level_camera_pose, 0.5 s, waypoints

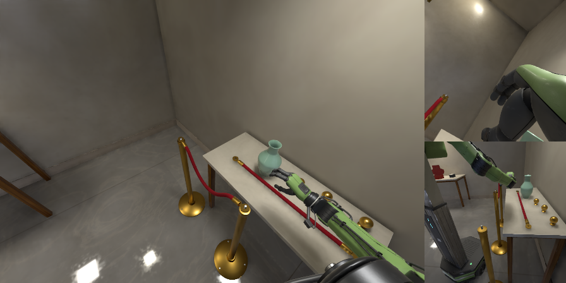R 281 617 424, -50 57 65, -35 -82 45, 48, tips 14 15 124, 24 78 125, 6 78 125, -10 40 66. Base. Camera 1628, 0 67 74, 100 0 0
R570654356450557565465418545048t500500500i500500500m500500500r500500500 B500500500

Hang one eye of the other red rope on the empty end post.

Rt500499500 B500500369
